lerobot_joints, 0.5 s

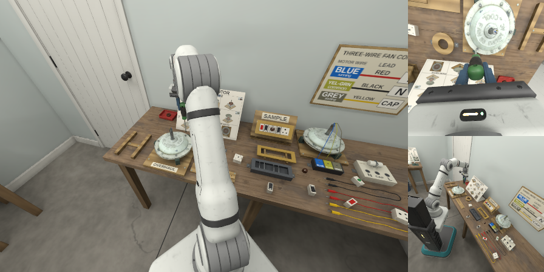R joints 20 33 76 0 71 -161, 634 -214 251, 1 0 -100, 64 77 0, 31. Torso joints 466. Base. Head -35 43. Camera -8 103 706, 60 -42 -68, -57 -82 0
{"j1.pos": 20.5, "j2.pos": 32.7, "j3.pos": 75.6, "j4.pos": 0.0, "j5.pos": 71.4, "j6.pos": -160.7, "grip.pos": 28, "t1.pos": 466.4, "forward.pos": 0.0, "left.pos": 0.0, "turn_left.pos": 0.0, "pan.pos": -34.8, "tilt.pos": 42.6}

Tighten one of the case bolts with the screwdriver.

{"j1.pos": 20.1, "j2.pos": 33.0, "j3.pos": 75.2, "j4.pos": 0.0, "j5.pos": 71.6, "j6.pos": -168.2, "grip.pos": 20, "t1.pos": 466.4, "forward.pos": -0.3, "left.pos": 0.0, "turn_left.pos": 0.0, "pan.pos": -34.8, "tilt.pos": 42.6}
